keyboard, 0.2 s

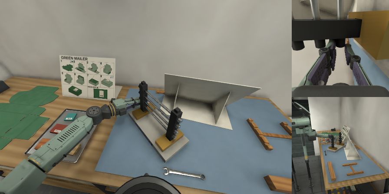R -47 458 480, 81 17 56, -14 98 -10, 18. Base. Camera 562, 0 66 75, 100 0 0

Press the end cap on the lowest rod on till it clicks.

> s1 x8
